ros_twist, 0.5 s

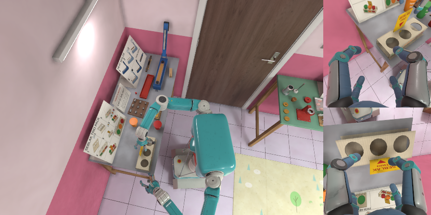R 518 -29 157, 4 11 -99, 90 43 9, 92, tips 0 -53 123, 39 0 123, 0 53 123, -87 0 116. L 479 232 156, 48 -55 -68, -22 -83 52, 90, tips 0 52 123, 51 0 123, 0 -52 123, -52 0 123. Base. Camera 398 407 1625, -2 -46 -89, -100 3 1

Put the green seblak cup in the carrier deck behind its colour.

right_twist: {linear: {x: -0.049, y: -0.082, z: -0.005}, angular: {x: 0.25, y: -0.07, z: -0.59}}
right_gripper: {position: 0.092}
right_thumb: {thumb_x: 0.000, thumb_y: 0.000, thumb_z: 0.000}
right_index: {index_x: 0.000, index_y: 0.000, index_z: 0.000}
right_middle: {middle_x: 0.000, middle_y: 0.000, middle_z: 0.000}
right_ring: {ring_x: -0.004, ring_y: 0.000, ring_z: -0.001}
left_twist: {linear: {x: 0.004, y: 0.013, z: 0.004}, angular: {x: -0.01, y: -0.01, z: -0.05}}
left_gripper: {position: 0.090}
left_thumb: {thumb_x: 0.000, thumb_y: 0.000, thumb_z: 0.000}
left_index: {index_x: 0.000, index_y: 0.000, index_z: 0.000}
left_middle: {middle_x: 0.000, middle_y: 0.000, middle_z: 0.000}
left_ring: {ring_x: 0.000, ring_y: 0.000, ring_z: 0.000}
cmd_vel: {linear: {x: 0.000, y: 0.000}, angular: {z: 0.000}}
